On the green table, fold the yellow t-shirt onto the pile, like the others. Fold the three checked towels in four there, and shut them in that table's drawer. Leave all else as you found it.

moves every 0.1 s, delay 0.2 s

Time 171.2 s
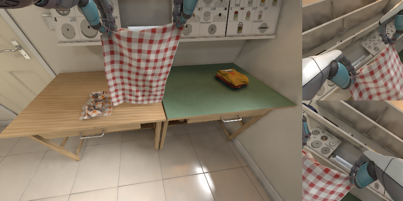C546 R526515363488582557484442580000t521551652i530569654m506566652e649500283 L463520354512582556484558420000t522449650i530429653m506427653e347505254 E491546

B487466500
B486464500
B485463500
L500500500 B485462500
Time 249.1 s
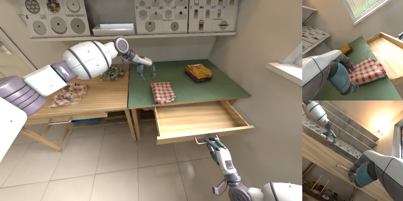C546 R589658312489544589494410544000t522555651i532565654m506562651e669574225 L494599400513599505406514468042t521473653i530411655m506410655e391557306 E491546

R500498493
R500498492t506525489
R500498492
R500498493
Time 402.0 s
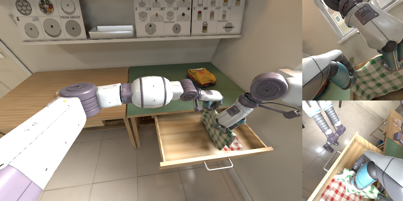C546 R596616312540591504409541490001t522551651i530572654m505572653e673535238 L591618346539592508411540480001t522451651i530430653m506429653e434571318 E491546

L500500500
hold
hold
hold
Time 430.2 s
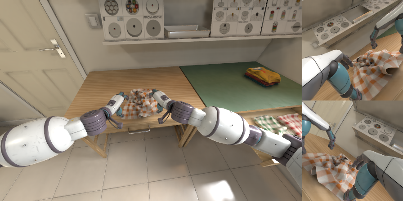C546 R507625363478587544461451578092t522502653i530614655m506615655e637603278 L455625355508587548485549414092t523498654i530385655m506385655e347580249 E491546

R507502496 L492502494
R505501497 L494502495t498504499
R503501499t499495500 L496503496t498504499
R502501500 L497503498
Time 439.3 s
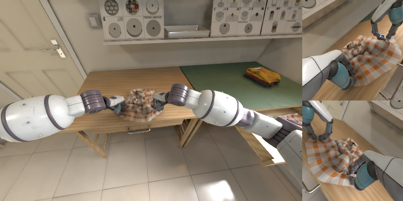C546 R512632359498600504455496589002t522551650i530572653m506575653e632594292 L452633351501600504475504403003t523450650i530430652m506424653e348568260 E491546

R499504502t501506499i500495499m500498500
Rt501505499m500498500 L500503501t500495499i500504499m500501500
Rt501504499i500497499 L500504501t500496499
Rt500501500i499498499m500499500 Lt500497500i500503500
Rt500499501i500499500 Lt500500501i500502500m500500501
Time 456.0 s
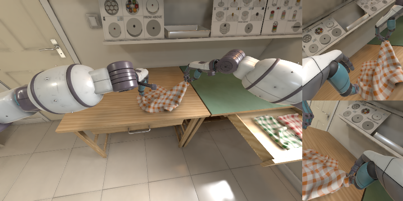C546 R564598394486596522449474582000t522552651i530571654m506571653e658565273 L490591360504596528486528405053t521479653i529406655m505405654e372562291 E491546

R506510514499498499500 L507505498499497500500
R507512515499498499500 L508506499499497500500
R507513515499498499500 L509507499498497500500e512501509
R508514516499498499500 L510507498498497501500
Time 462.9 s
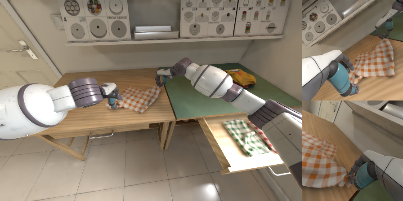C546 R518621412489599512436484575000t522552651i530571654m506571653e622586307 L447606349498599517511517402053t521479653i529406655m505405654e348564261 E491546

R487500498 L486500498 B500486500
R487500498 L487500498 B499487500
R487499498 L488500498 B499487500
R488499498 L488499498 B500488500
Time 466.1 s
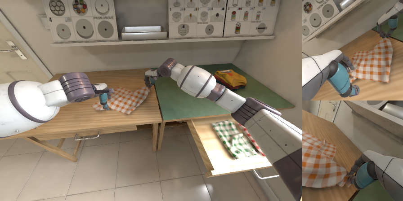C546 R497621409490599512436484575000t522552651i530571654m506571653e609589313 L437608350499600506525506403061t521483653i529401655m505401654e346563258 E491546

L523510505493491498500t500501500i500499500m500499500
L524511505492490498500t500504500i500496500m500496500
L525512504492489497500t500501500i500499500m500499500
L525513502492489496500t500504500i500496500m500496500e524510524
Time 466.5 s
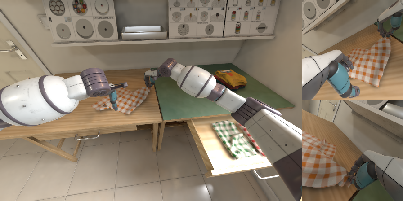C546 R497621409490599512436484575000t522552651i530571654m506571653e609589313 L446612352502600497538496408067t521486653i529398655m506398654e355566272 E491546

L523513501493490496500t500501500i500499500m500499500e521509520
L519513501494492496500t500504500i500496500m500496500
L515514500495494497500t500507500i500494500m500493500
L509513500497496498500t500508500i500492500m500492500
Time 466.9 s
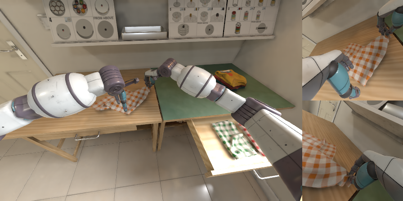C546 R497621409490599512436484575000t522552651i530571654m506571653e609589313 L457618353509599486552483416073t521488653i530395655m506395654e366571282 E491546

L505513499
L502514500
L501514501
L501509500
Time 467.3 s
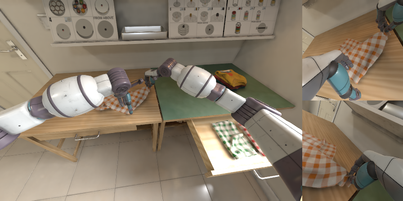C546 R497621409490599512436484575000t522552651i530571654m506571653e609589313 L462624353513597481556477421087t521495653i530388655m506388654e370576285 E491546

hold
L500500500
hold
hold
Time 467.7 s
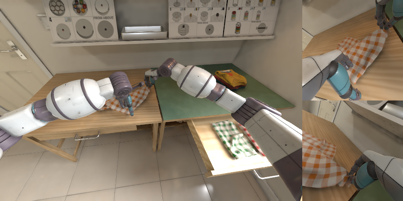C546 R497621409490599512436484575000t522552651i530571654m506571653e609589313 L462627353513597481556477420088t521496653i530387655m506387654e371578284 E491546

L500501500
hold
L500501499
L500501499
hold
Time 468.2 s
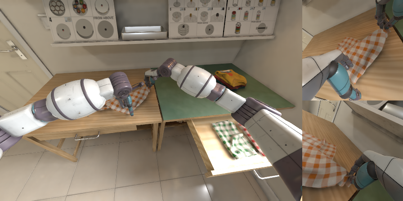C546 R497621409490599512436484575000t522552651i530571654m506571653e609589313 L462628353513597481556477420088t521496653i530387655m506387654e371578284 E491546

L501501500
hold
L500502500
L497501502
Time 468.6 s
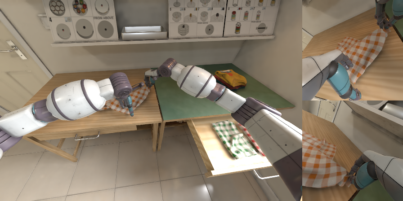C546 R497621409490599512436484575000t522552651i530571654m506571653e609589313 L463628353513597481556477420088t521496653i530387655m506387654e371578284 E491546

L495501504
L494501505
L494501504
L494501504
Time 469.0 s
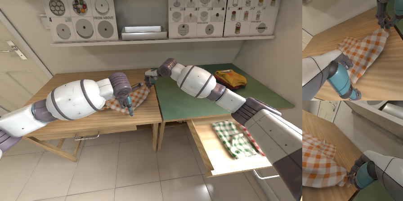C546 R497621409490599512436484575000t522552651i530571654m506571653e609589313 L461629354513597481556477420088t521496653i530387655m506387654e370578284 E491546

L494502505
L494502505
L494502505
L493502504m500498501
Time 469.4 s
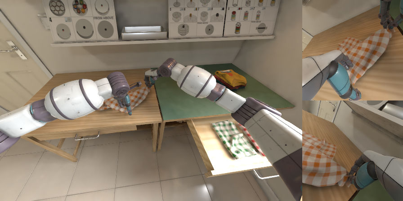C546 R497621409490599512436484575000t522552651i530571654m506571653e609589313 L459629355513597481556477420088t521496653i530387655m506388654e369578283 E491546

L493502504
L494502505m500497501
L494502505m499496501
L494503505
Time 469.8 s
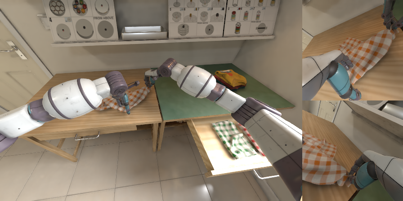C546 R497621409490599512436484575000t522552651i530571654m506571653e609589313 L456629358513598482556478420087t521497653i530388655m506390654e368577282 E491546

L494503505i501499500m499495501
L493503505
L493502505
L493503505m500494500
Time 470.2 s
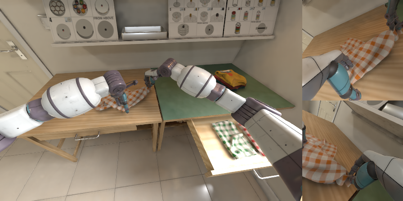C546 R497621409490599512436484575000t522552651i530571654m506571653e609589313 L454629360512598482556478420088t521497653i530388655m506389655e368577282 E491546

L494503504m500494500
L496503502
hold
Li499500500m500495501
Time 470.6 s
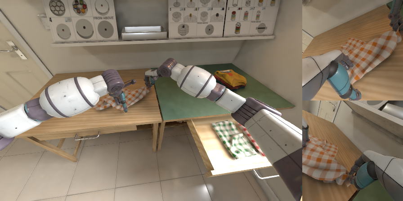C546 R497621409490599512436484575000t522552651i530571654m506571653e609589313 L451629362512598482556478420089t521497653i530387655m506388654e367577281 E491546

hold
L499502500
R499501500 L498498500
R498501500 L497494500499499499500
R497501500 L495492500
R498501500 L493492500m500503499
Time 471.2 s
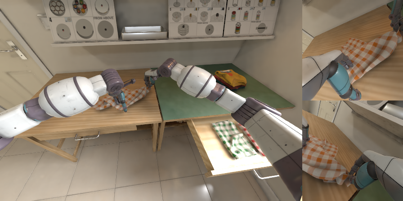C546 R497621409490599512436484575000t522552651i530571654m506571653e609589313 L451628361513598482556478420091t521497653i530387655m506384655e366576281 E491546

R498501499 L490495499m500504499
R497502499 L487498499
R496502500 L485500499m500502500
R497501500 L485500500
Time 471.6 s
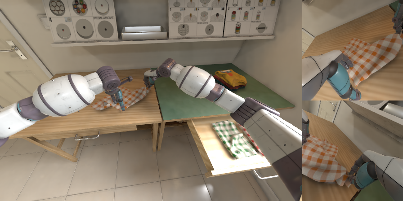C546 R496622409490599512436484575000t522552651i530571654m506571653e609589313 L448626361513597481557477421090t521497653i530387655m506385654e365575279 E491546

R498501500 L489503500
R498501500 L493506500e496498496
L495509501
R499500500 L496509501
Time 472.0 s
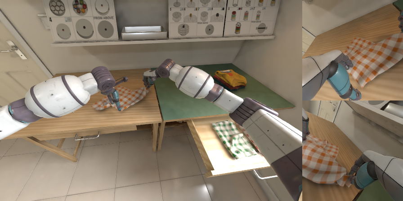C546 R495622409490599512436484575000t522552651i530571654m506571653e608590314 L442626361513597481557477421089t521497653i530387655m506387654e361574276 E491546

L498507500
L500503500
hold
Li500499500
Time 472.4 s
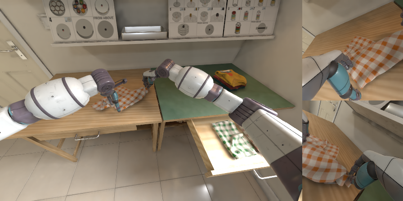C546 R494622409490599512436484575000t522552651i530571654m506571653e607590314 L440629361513597482557477421088t521497653i530388655m506388654e360575275 E491546

Lm500499500
hold
R499501502 L498503502m499498500
R497501503 L497503504
R496501504 L495503506
R496501504 L495502506i501497500m500498501
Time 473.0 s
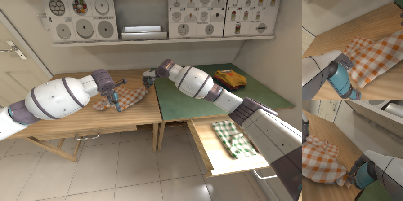C546 R494622409490599512436484575000t522552651i530571654m506571653e607590314 L440629362513598482557478421088t521497653i530389655m506388654e360575275 E491546

R495500505 L494502507m500497501
R494500505 L494503508
R494500506 L493503509
R495501507 L493503509i500497499
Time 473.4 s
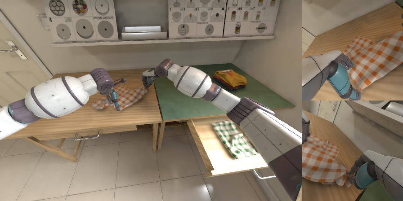C546 R492622411490599512436484575000t522552651i530571654m506571653e605590315 L438629364513598482557478421088t521497653i530388655m506388654e360574275 E491546

R495501507 L492503509
R494501506 L492503510
R493501507 L491503510m500496500
R493501507 L491503511e499495501
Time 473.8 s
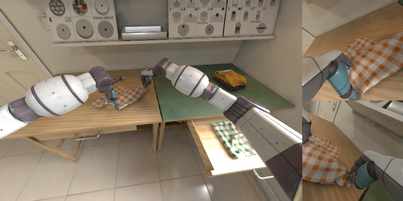C546 R490622413490599512436484575000t522552651i530571654m506571653e602590317 L435629368513597482557478421088t521497653i530388654m506388655e361574275 E491546

R493501507 L491503511e500496502
R494501508 L491503511
R493501507 L491503511
R493501507 L491503511
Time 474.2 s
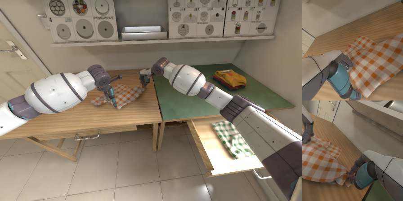C546 R487623416490599512436484575000t522552651i530571654m506571653e598590319 L432629373513597482557478421089t521497653i530387654m506388654e361573276 E491546

R494501507 L491503511i501498501
R494501508 L491503510m500496501
R493501508 L491503510i500499501
R493501507 L492504510
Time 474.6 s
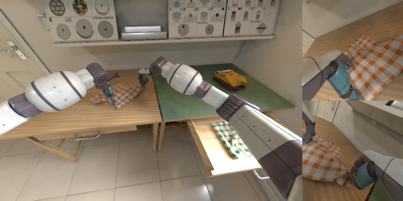C546 R484623419490599512436484575000t522552651i530571654m506571653e594589320 L428629377513597482557478421089t521497653i530387654m506388654e361572277 E491546

R494501506 L492504510
R495501506 L492504509i500498499
R494501506 L493504509
R495501506 L494504508m500497500
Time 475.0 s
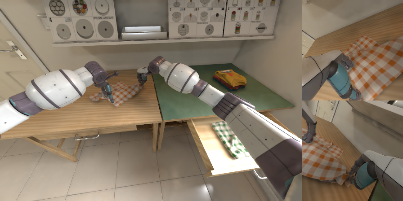C546 R482623422490599512436484575000t522552651i530571654m506571653e590589322 L424629381513598482557478421089t521497653i530388655m506387655e362572278 E491546

R496501505 L494504507
R496501505 L494504507
R496501504 L495504506e501497502
R496501504 L497504505
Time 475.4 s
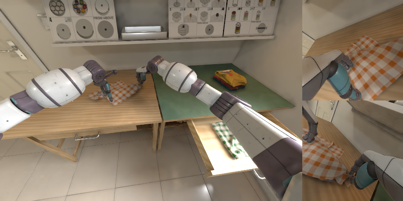C546 R480623424490599512436484575000t522552651i530571654m506571653e588589323 L422629385513597482557478421089t521497653i530387655m506387654e363572279 E491546

L498504503
hold
hold
hold
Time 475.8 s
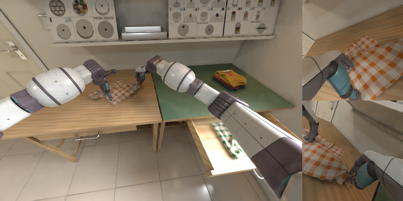C546 R478623426490599512436484575000t522552651i530571654m506571653e586588324 L420629387513598482557478421089t521497653i530388655m506387654e363571279 E491546

hold
L500498500500500500500t501498500i499500500m500500501
L501492500501500501500t501496500i500503500m500501500
L503491500502501501500t500498500i500502500
L506492499504501502500t500496500i500505500m500505499
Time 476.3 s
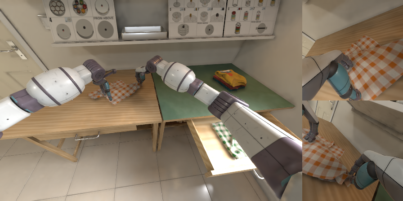C546 R478623426490599512436484575000t522552651i530571654m506571653e586588323 L420628387512598483557479421089t521496653i530387654m506386655e363571279 E491546

L511496496506501504500t500495500i500505500m500505500
L515500492507502505500t500493500i500507500m500506500
L518504490507502505500t500495500i500505500m500508500
L517505489508502505500t500495500i500505500m500506500
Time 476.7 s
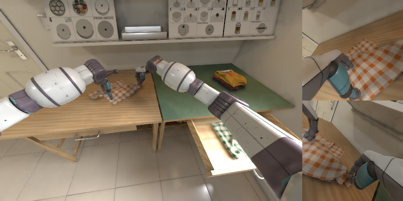C546 R479623426490599512436484575000t522552651i530571654m506571653e586588324 L423626386508599490556487418078t521491653i530393654m506392654e362571279 E491546

L514507491506502505500t500496500i500505500m500505500
L509508495504501503500t500496500i500505500m500505500e501502500
L506510497503500502500t500496500i500505500m500505500
L504511498502500502500t500496500i500504500m500504500
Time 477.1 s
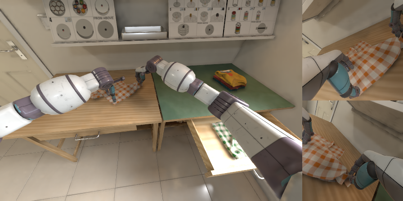C546 R479623426490599512436484575000t522552651i530571654m506571653e586588324 L430628382500600500555500416066t521485653i530399654m506399654e362573277 E491546

L502507499t500499500i500501500m499500500
L501502499501500500500t500495500i500504500m500502500
Lt500499500i500501500m500501500
L500500500t500498500i500502500
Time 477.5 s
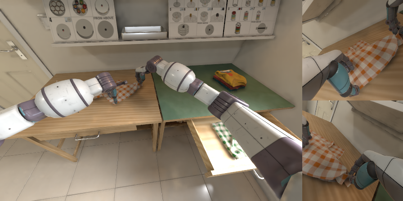C546 R478623426490599512436484575000t522552651i530571654m506571653e586588323 L431631382498600502555503416059t522482653i530403655m506402654e363575277 E491546

Li500499500
hold
L500501500
L500503500
L500504500
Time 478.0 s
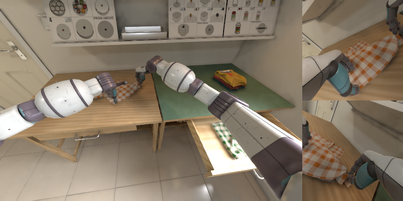C546 R478623426490599512436484575000t522552651i530571654m506571653e586588323 L431631382498600503555504416055t522480653i530405655m506404654e363575277 E491546

L500504500
Lt500501500
L499504500
Lt500501500
Lt500496500i500503500m500501500
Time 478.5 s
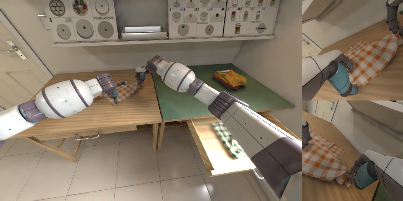C546 R478623426490599512436484575000t522552651i530571654m506571653e586588324 L431632382498600503555503416055t521479653i530404655m506404654e363575277 E491546

L499504501t500499500i500501500
Lt500497500i500502500
Lt501491499i500505499m500503499
L499504500t501484498i500509499m500505499
Lt501483498i500510499m500505499
L499503501t501486498i500508499m500505500
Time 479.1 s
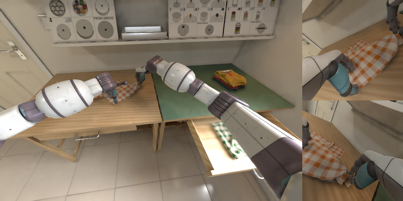C546 R478623426490599512436484575000t522552651i530571654m506571653e586588324 L431632382499600502555503416049t521477653i530409654m506406654e363575277 E491546

L498503502t500506502i500497501m500499501
Lm500501501
L499503501t500504502i500499501m500499501
L499505500t500495499i500507499m500503499
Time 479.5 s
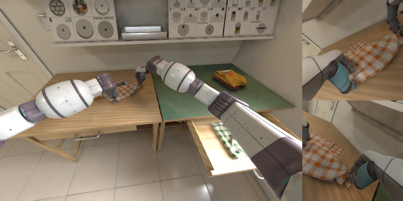C546 R478623426490599512436484575000t522552651i530571654m506571653e586588324 L430632383498600503555503416032t522464651i530415654m506410654e363576277 E491546

L499505500t501492498i500509498m500503499
L498504501t500502501i500500501m500503500
Li500497501m500503501
Lm500498501
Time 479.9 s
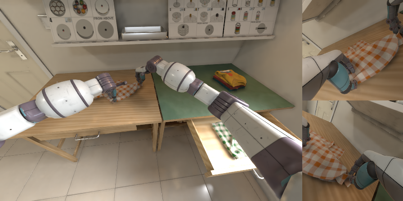C546 R478623426490599512436484575000t522552651i530571654m506571653e586588324 L430632383499600503555503416028t521464651i530418653m506412653e363576277 E491546

L499505500t500498500i500504499m500501500
Lt500505501i501500500m500502500
L499504500t500502501i500502500m500504500
Lt500504501i500498500m500499500
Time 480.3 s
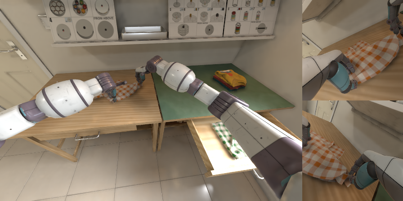C546 R478623426490599512436484575000t522552651i530571654m506571653e586588324 L430632383499600503555503416028t521464652i530418654m506413654e363576277 E491546

L499504501t500497500i500504500m500501500
L499505501t501490498i500508498m500503499
L498504501t500502501i500500501m500501500
Lt500501501i500500501m500503500
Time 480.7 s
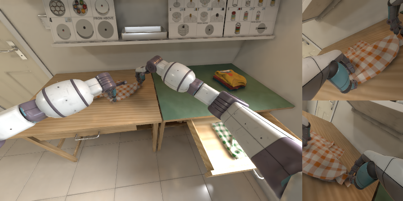C546 R478623426490599512436484575000t522552651i530571654m506571653e586588324 L430632383499600503555503416027t521464652i530419654m506414654e363576277 E491546

L498503502t500501501i500501501m500504500
Lt500500501i500505500m500504500
L499505501t500499501m500504500
Lt500498501m500504501
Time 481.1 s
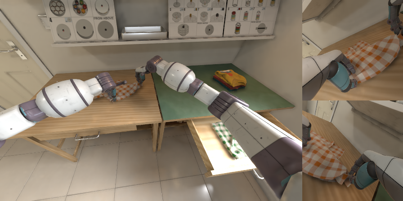C546 R478623426490599512436484575000t522552651i530571654m506571653e586588324 L430632384498600503555503416021t521461653i530422655m506419654e363576277 E491546

L498504500m500504500
Lt501495499i500505499m500501500
Lt500499500i500501500m500502500
Li500499500
